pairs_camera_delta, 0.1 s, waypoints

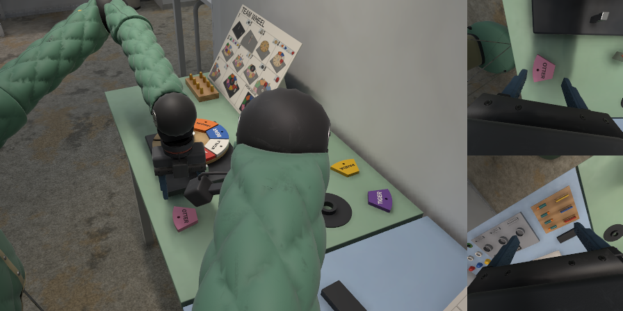R 48 147 503, 1 80 60, -15 -59 79, 110. L -117 83 932, 0 79 61, 99 -10 13, 69. Base. Camera 706, -1 -80 -60

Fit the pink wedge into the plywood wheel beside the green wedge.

R: position x=+0 y=+0 z=+0 rotation rx=-0.1 ry=-0.3 rz=-0.3 | L: position x=+1 y=+36 z=+11 rotation rx=-0.4 ry=-3.1 rz=-2.6 | base forward=+0 left=-1 turn_left=+0.0
